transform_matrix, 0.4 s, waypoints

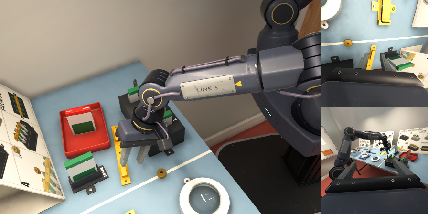R 223 -141 1185, 55 82 -15, 81 -57 -13, 110. L 647 209 936, 35 9 -93, 92 16 36, 35. Camera 653 658 1603, -13 -67 -73, -97 22 -3
right matrix: 0.197 0.811 0.551 0.223 0.050 -0.570 0.820 -0.141 0.979 -0.134 -0.153 1.185; gripper: 0.110
left matrix: -0.184 0.918 0.352 0.647 0.982 0.161 0.093 0.209 0.029 0.363 -0.931 0.936; gripper: 0.035

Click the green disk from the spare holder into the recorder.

right matrix: 0.196 0.811 0.551 0.222 0.050 -0.570 0.820 -0.141 0.979 -0.133 -0.152 1.185
left matrix: 0.169 0.844 0.509 0.684 0.953 -0.272 0.135 0.204 0.253 0.462 -0.850 0.957
